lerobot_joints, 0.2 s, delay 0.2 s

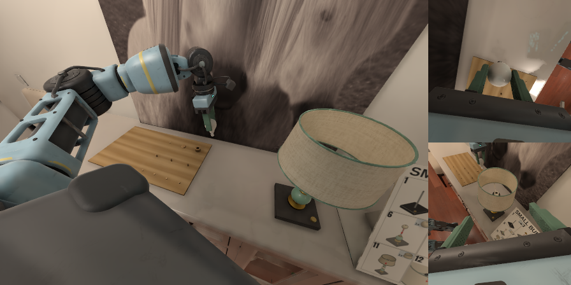R joints 99 59 -18 107 -63 95 -27, 406 -276 467, 36 75 -56, 93 -22 31, 110. L joints 122 58 -91 96 -79 91 -29, 512 322 206, 7 -13 -99, -93 -36 -2, 43. Torso joints 459. Base. Head 35 41. Camera 149 49 505, 62 44 -65, 58 -82 0
{"right_j1.pos": 98.7, "right_j2.pos": 59.2, "right_j3.pos": -18.4, "right_j4.pos": 106.9, "right_j5.pos": -63.3, "right_j6.pos": 94.6, "right_j7.pos": -26.5, "right_grip.pos": 100, "left_j1.pos": 122.4, "left_j2.pos": 57.7, "left_j3.pos": -90.9, "left_j4.pos": 96.2, "left_j5.pos": -78.9, "left_j6.pos": 90.8, "left_j7.pos": -29.4, "left_grip.pos": 39, "t1.pos": 459.4, "forward.pos": 0.0, "left.pos": 0.0, "turn_left.pos": 0.0, "pan.pos": 35.4, "tilt.pos": 40.8}

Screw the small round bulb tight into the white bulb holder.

{"right_j1.pos": 99.0, "right_j2.pos": 59.1, "right_j3.pos": -18.3, "right_j4.pos": 106.8, "right_j5.pos": -63.2, "right_j6.pos": 94.7, "right_j7.pos": -26.5, "right_grip.pos": 100, "left_j1.pos": 129.5, "left_j2.pos": 52.7, "left_j3.pos": -88.3, "left_j4.pos": 100.8, "left_j5.pos": -74.0, "left_j6.pos": 88.1, "left_j7.pos": 6.9, "left_grip.pos": 37, "t1.pos": 458.8, "forward.pos": 0.0, "left.pos": 0.0, "turn_left.pos": 0.0, "pan.pos": 35.4, "tilt.pos": 40.7}
